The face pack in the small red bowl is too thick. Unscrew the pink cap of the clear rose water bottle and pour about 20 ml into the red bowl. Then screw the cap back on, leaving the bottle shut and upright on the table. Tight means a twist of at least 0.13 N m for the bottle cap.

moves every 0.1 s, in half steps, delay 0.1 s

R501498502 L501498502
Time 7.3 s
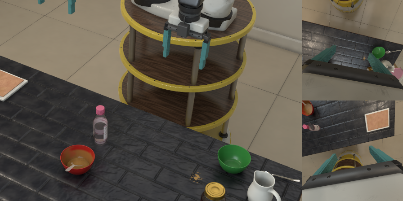C539 R432706624500600500412500547110e475623700 L535719574500600500588500453110e570623650

R504504499498500501500 L496500501500504500500
R510512494493498502500 L488502499500510500500
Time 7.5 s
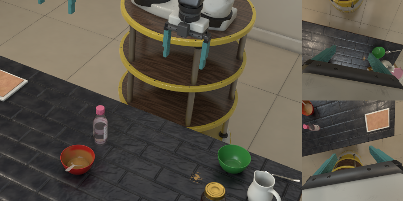C539 R432706624500600500412500547110e475623700 L535719574500600500588500453110e570623650

R519524484487494503500 L474504495500522500500
R530538475481490503495 L456508492500534500500
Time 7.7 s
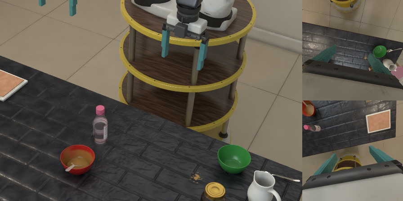C539 R433708623499600497411501546110e475622701 L533720573500600500585500448110e570623649

R542556462471486507500 L437512487500548500500
R553572450462484508492 L422516483500562500500
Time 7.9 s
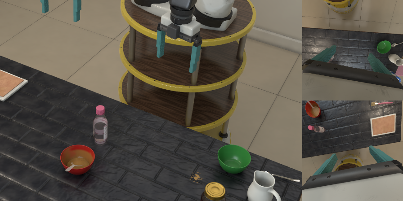C539 R437714619498599488409503542110e476621703 L527721572500600500576500436110e568625647

R561580442456482509500 L410520480500570500500
R565584437452480510496 L404524480498576501500
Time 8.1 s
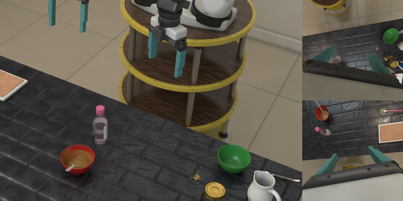C539 R443722613496596473407506535102e477620705 L518723569501600501558500418110e564629643

R565588435452478510500 L402526480498578501500
R563588434452478510497 L404526478499578502500
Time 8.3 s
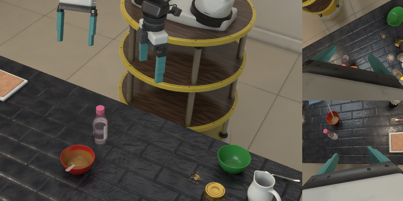C539 R450732606495590456404508526098e477620705 L507726567500600500531500405110e559634637

R560588433452480510500 L404532478500578500500
R558586431452480510497 L406536481500578500500
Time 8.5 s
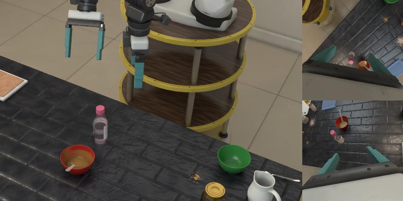C539 R456742599496581441402508517095e472623702 L496729564500600501502501400110e553641632

R556580430452480510500e402606428 L412540482499576502500
R552576429452480510500 L420544482498572501500
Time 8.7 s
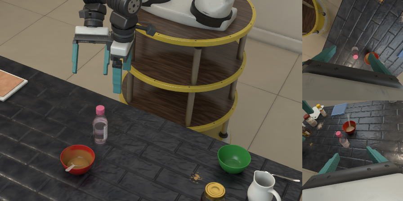C539 R462752591498570428401506508092e462632696 L486733562501600501472501404110e546650628

R544566435459482507500 L435546487498562501500
R529556446467486506500 L455548490499552502500
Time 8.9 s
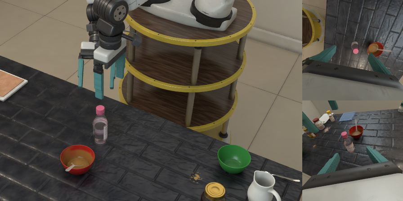C539 R468760583502557418400504500092e453644688 L477739560500600500448500415110e539659624

R519538460474490503500 L476538496499538502500
R509524475482494504497 L492526500500524500500
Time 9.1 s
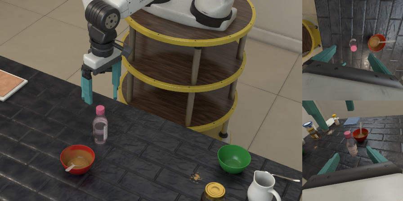C539 R471765578505548412400502495092e447656681 L473744559500600501433500425110e535666623

R504512486491496502497 L498512501498512499500
L501504502
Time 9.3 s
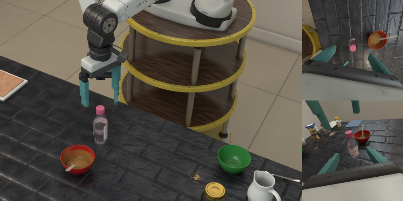C539 R471767576506543410400500494092e444663679 L472746558500600500428501430110e533669622

R502500501500500500497
R501498502500500500497
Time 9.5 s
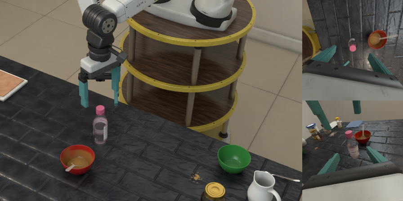C539 R471767575507542410400500493089e444664678 L472746559500600500428500431110e533669622

hold
hold
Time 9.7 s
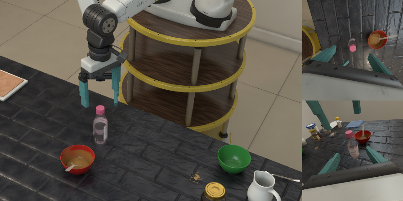C539 R471767575507542410400500493089e444664678 L472746558500600500428500431110e533669622

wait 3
L505498505
hold
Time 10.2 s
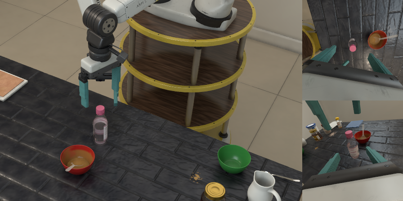C539 R471767575507542410400501493089e444664678 L472747558500600500428500431110e533669622

hold
L501498502500502500495
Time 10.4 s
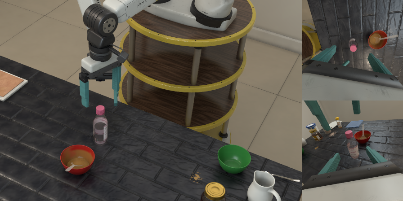C539 R471767575507542410400501493089e444664678 L472747559500600500428500431110e534668622

R504504495 L501502502500508500500
R504512486499500502489 L502506501500516500482
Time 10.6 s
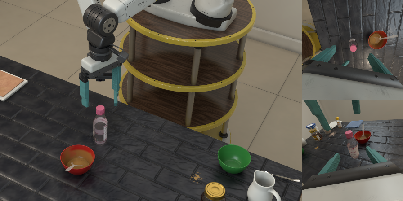C539 R471767575507542410400501493089e444664678 L472746559500600500427500431110e534668622

R505524474 L502514501500530500500
R504534464500500500472 L501520502499544502482
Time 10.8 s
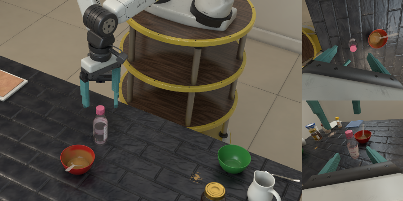C539 R471769574506542410400500493089e444666677 L472747559500600500424500435093e534669622

R504536454 L501526502499552502500
R504532447500500500494 L502528501500558500484
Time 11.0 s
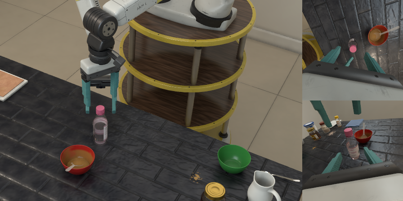C539 R472773569507542410400500493064e444670674 L472750559500600500414500449075e534669621

R506526448 L501528502500560500500
R505520452 L503528503500560500486
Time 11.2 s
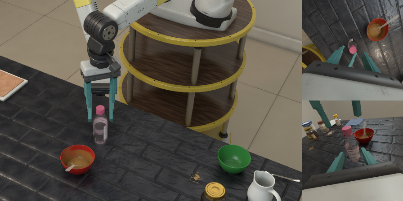C539 R472777563507542410400500493058e446675670 L472753558500600500405500469059e535671620

R504510462 L503526503500556500500
R503504474 L501524502500550500496
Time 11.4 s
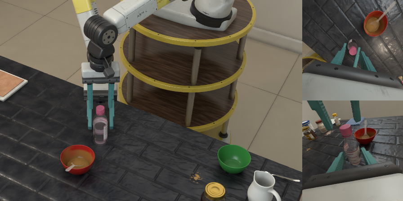C539 R473779558507542410400500493058e447679667 L472756559500600500400500492045e535672619

R503500488 L501516502500536500500
R501500496500500500479 L501510502500522500500
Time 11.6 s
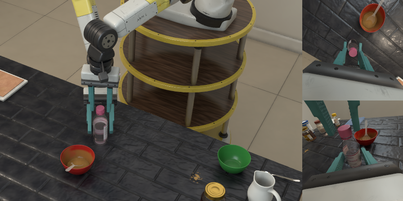C539 R473780554507542410400500493058e448680665 L472759559500600500401500511041e536674618

hold
hold
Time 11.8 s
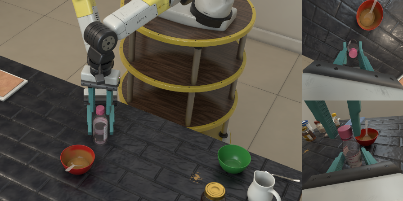C539 R473780554507542410400500493058e449681665 L472760558500600500402500520041e536675618

hold
L503498503
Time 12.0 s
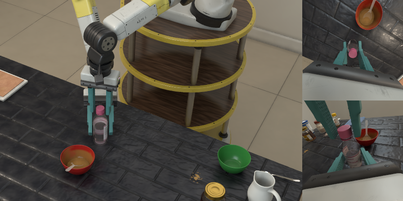C539 R473780554507542410400500493045e449681665 L472761558500600500402500521041e536675618

hold
hold
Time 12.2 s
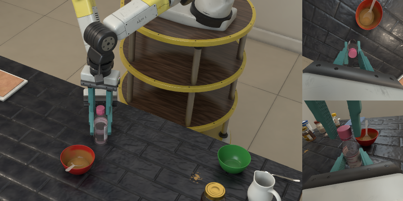C539 R473780554507542410400500493044e449681665 L472761558500600500402500521041e536675618

R501498502500500500490
hold
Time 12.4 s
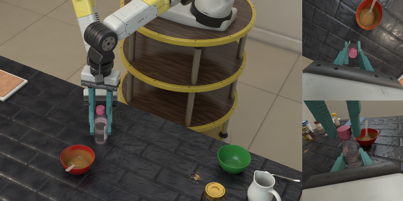C539 R473780554507542410400500493044e449681665 L472761558500600500402500521041e536675618

hold
L499498502500500500492
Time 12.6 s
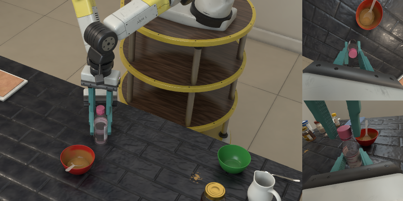C539 R473780554507542410400500493044e449681665 L472761558500600500402500521041e536675618

L499498502500500500460
hold
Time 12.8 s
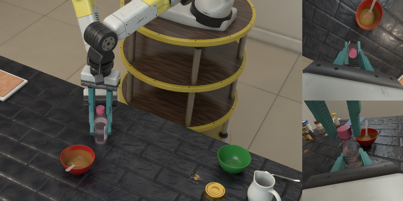C539 R473780554507542410400500493044e449681665 L472760558500600500402500521041e536675618

hold
hold
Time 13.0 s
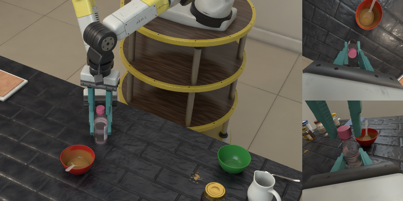C539 R473780554507543410400500493044e449681665 L472761558500600500402500521041e535675618

hold
hold
